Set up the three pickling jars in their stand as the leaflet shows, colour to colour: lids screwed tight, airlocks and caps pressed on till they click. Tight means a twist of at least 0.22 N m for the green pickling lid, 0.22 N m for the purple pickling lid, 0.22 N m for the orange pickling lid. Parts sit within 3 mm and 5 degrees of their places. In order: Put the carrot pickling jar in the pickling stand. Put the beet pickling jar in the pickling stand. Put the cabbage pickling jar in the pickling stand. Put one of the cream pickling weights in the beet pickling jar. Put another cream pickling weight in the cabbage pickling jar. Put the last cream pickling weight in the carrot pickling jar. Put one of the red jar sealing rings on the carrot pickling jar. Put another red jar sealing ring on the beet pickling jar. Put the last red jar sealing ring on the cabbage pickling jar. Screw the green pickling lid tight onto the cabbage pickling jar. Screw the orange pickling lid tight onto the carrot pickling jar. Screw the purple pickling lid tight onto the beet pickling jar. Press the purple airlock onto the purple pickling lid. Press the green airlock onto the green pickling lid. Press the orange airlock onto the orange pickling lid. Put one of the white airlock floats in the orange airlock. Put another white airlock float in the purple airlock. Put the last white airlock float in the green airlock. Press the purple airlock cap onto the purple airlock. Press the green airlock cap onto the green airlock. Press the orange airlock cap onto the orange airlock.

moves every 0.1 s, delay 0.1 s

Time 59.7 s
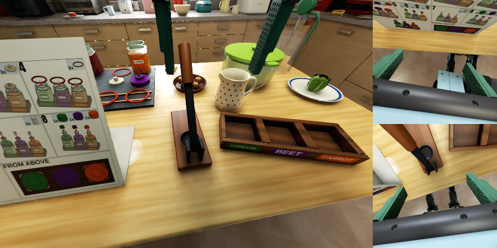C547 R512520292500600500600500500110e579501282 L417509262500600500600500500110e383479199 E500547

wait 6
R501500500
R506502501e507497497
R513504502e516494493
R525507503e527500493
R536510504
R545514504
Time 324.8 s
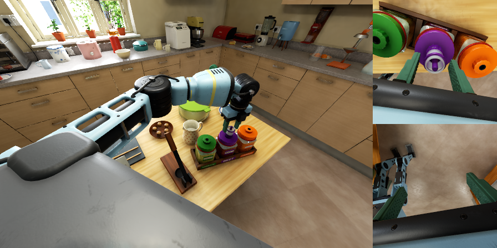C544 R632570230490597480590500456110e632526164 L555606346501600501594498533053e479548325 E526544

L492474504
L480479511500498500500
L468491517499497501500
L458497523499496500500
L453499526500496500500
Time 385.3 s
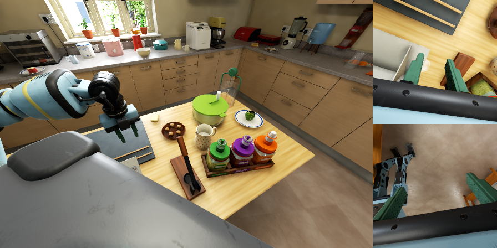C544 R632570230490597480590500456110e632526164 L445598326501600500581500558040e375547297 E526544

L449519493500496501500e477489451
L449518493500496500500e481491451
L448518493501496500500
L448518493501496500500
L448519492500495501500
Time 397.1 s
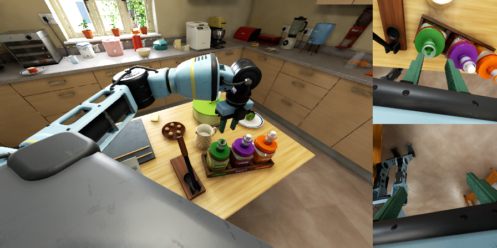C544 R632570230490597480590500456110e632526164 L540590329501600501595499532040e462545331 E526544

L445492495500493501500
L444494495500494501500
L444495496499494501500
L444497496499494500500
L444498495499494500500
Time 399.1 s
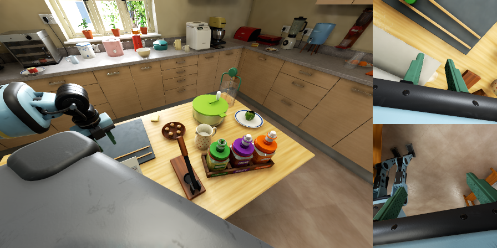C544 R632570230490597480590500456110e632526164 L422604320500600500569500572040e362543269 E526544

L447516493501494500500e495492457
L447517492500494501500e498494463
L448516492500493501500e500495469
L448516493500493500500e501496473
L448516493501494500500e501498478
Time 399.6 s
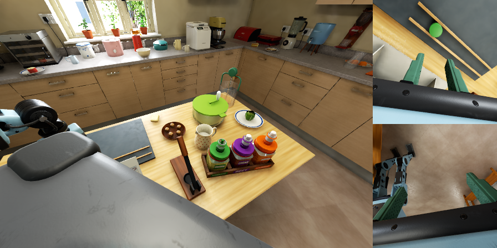C544 R632570230490597480590500456110e632526164 L393613316500600500560500580040e360539248 E526544

L447516492501494501500e501500482
L447516492500494501500e501501487
L448517492500494500500e501503492
L448517492500494500500e501505495
L447516492500493501500e500506498
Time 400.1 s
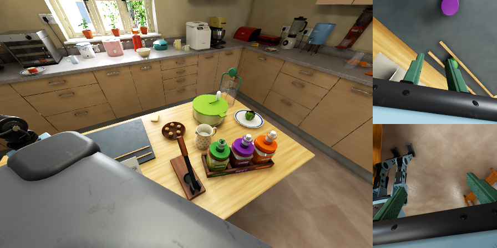C544 R632570230490597480590500456110e632526164 L365622312501600500551500586040e361539239 E526544

L448516492500494501500e499508502
L448516492501494500500e498510505
L448517492500494500500e499512508
L449517492500494501500
L451516493500494501500
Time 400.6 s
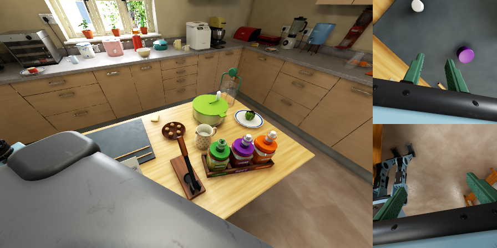C544 R632570230490597480590500456110e632526165 L336631309501600500540500591040e360545241 E526544

L459514494500495500500
L467511496500496500500
L478507497500497501500
L487504498
L494502499
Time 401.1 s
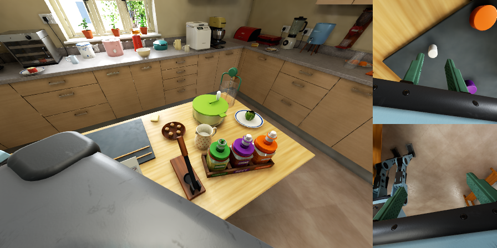C544 R632570230490597480590500456110e632526164 L315638306501600500532500595040e360551250 E526544

hold
hold
L502505499
L504511498
L504517499
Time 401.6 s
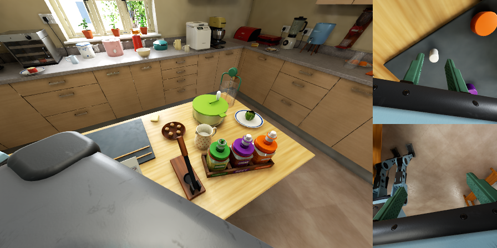C544 R632570230490597480590500456110e632526164 L314639305500600500532500595040e360552251 E526544

L503519499
L502516500
L501511500
hold
hold
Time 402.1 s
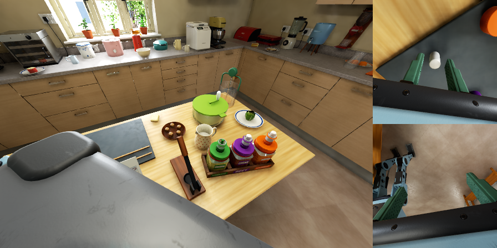C544 R632570230490597480590500456110e632526164 L315647305500600500532500595040e360556252 E526544

L500500500
L500501500500499500473
hold
L500500500
hold
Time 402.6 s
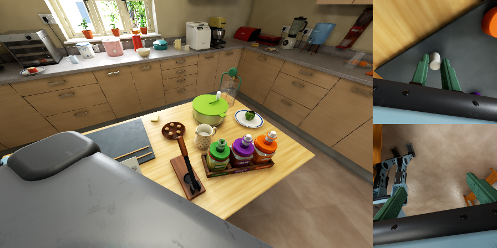C544 R632570230490597480590500456110e632526164 L315648305500600500531500595019e360556253 E526544

hold
hold
L500500500500500500492
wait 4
L500493500
L501486500e499495492
L508481501500501500500
L518480503500502500500
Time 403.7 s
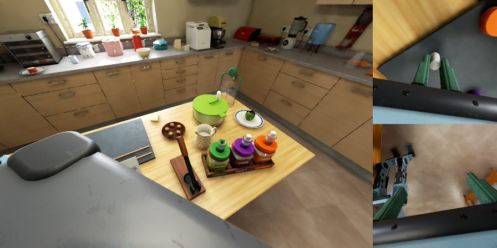C544 R632570230490597480590500456110e632526164 L316645305500600500531500595019e360555251 E526544

L531480505500503500500
L543481508500504499500e501482482
L549481509500505499500e501484484
L550481509500505500500e501485487
L551481509500505500500e501486491
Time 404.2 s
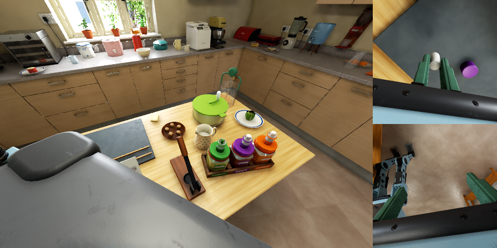C544 R632570229490597479590500456110e632526164 L334634307500600500537500593019e360545242 E526544

L551483509499505499500e501489495
L551482509500504499500e501491498
L551482509500504499500e501493501
L551482509500505499500e500495505
L552481509500505499500e500497509
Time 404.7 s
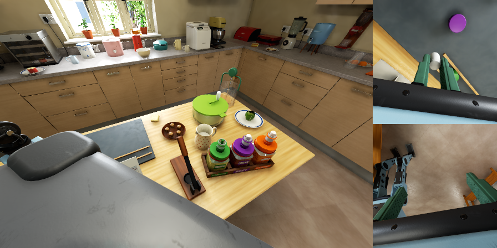C544 R632570230490597480590500456110e632526164 L362624312500600500545500589019e361539239 E526544

L551481509500505500500e499498512
L551483509499505500500e499500517
L551482509499505499500e498502519
L551482508499505499500e499504524
L551481509500505500500e500505529
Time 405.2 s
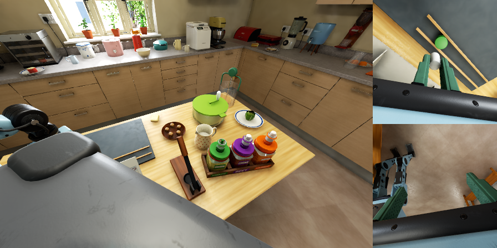C544 R632570229490597480590500456110e632526164 L390614316500600500553500585019e360538246 E526544

L551482509500505500500e501506534
L551482509500504499500e503507538
L551482508500504499500e506508542
L551483508499505500500
L551482507499505500500
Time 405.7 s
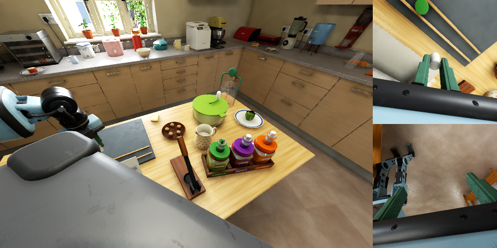C544 R632570230490597480590500456110e632526165 L418604321500600501560500580019e362542266 E526544

L551482506500505500500
L552482505500505500500
L552482505500505499500
L552481505500505499500
L551482503500505500500
